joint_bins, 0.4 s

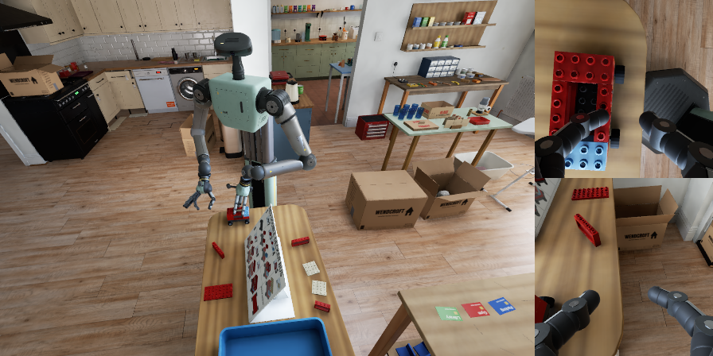R joints -8 30 -45 110 7 -30 107, 461 -37 919, 70 44 -57, 55 -84 3, 47, tips 0 -33 144, 23 102 129, 0 31 146, -23 102 129. L joints -2 36 -36 121 -63 -56 147, 320 99 894, 19 -28 -94, -82 -57 1, 29, tips 0 24 145, 23 -101 131, 0 -22 147, -23 -103 129. Torso joints 921. Base. Camera 1146 782 1883, -69 -40 -61, -48 88 -3

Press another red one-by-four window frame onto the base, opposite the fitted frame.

128 128 128 128 128 128 128 95 128 128 128 128 128 128 128 128 128 128 128 128 126 128 125 123 140 127 115 59 128 128 128 128 128 128 128 128 128 128 128 128 128 128 128 128
